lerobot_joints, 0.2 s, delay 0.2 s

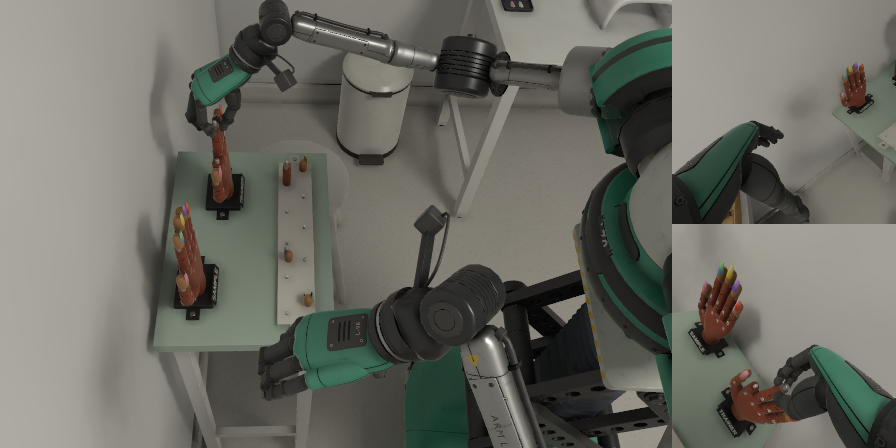R joints 65 30 -32 57 55 -68 -21, 688 -277 211, 7 -3 -100, 89 45 4, 7, tips 15 36 124, 24 56 125, 6 60 125, -10 43 56, -22 42 51. L joints 72 55 -39 119 62 -101 47, 474 219 376, 0 0 -100, -100 0 0, 96, tips 15 12 123, 21 -106 124, 4 -106 125, -13 -107 122, -28 -104 102. Torso joints 293. Base. Camera 494 484 1023, -3 -58 -82, -100 -5 7
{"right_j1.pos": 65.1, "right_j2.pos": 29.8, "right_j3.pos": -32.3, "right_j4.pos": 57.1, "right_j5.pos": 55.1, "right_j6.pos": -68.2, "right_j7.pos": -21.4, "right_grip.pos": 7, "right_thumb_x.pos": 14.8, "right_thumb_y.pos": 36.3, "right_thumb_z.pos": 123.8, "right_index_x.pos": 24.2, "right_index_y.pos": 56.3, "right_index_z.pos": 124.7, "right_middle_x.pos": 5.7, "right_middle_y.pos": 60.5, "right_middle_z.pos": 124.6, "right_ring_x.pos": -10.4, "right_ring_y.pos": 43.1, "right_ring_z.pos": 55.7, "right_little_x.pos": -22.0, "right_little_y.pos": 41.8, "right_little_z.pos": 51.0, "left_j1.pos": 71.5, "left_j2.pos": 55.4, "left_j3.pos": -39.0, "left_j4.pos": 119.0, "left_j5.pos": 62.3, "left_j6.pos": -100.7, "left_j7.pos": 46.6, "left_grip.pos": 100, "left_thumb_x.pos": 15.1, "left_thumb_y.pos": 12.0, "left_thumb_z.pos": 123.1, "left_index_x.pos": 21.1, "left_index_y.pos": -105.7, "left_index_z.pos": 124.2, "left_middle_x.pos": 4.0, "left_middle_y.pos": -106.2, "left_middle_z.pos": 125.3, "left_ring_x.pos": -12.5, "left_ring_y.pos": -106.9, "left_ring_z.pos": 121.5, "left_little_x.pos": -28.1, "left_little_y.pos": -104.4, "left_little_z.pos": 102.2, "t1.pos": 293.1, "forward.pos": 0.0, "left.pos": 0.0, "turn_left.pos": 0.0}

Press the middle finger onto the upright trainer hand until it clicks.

{"right_j1.pos": 65.9, "right_j2.pos": 29.4, "right_j3.pos": -33.6, "right_j4.pos": 55.1, "right_j5.pos": 55.8, "right_j6.pos": -68.3, "right_j7.pos": -21.9, "right_grip.pos": 0, "right_thumb_x.pos": 16.8, "right_thumb_y.pos": 56.5, "right_thumb_z.pos": 115.8, "right_index_x.pos": 22.4, "right_index_y.pos": 47.9, "right_index_z.pos": 121.4, "right_middle_x.pos": 5.8, "right_middle_y.pos": 50.5, "right_middle_z.pos": 120.6, "right_ring_x.pos": -10.6, "right_ring_y.pos": 43.4, "right_ring_z.pos": 55.6, "right_little_x.pos": -21.6, "right_little_y.pos": 41.8, "right_little_z.pos": 50.9, "left_j1.pos": 71.9, "left_j2.pos": 54.8, "left_j3.pos": -39.4, "left_j4.pos": 118.2, "left_j5.pos": 62.0, "left_j6.pos": -100.8, "left_j7.pos": 46.3, "left_grip.pos": 100, "left_thumb_x.pos": 15.1, "left_thumb_y.pos": 12.0, "left_thumb_z.pos": 123.1, "left_index_x.pos": 21.1, "left_index_y.pos": -105.7, "left_index_z.pos": 124.2, "left_middle_x.pos": 4.0, "left_middle_y.pos": -106.2, "left_middle_z.pos": 125.3, "left_ring_x.pos": -12.5, "left_ring_y.pos": -106.9, "left_ring_z.pos": 121.5, "left_little_x.pos": -28.1, "left_little_y.pos": -104.4, "left_little_z.pos": 102.2, "t1.pos": 292.3, "forward.pos": 0.0, "left.pos": -0.1, "turn_left.pos": 0.0}
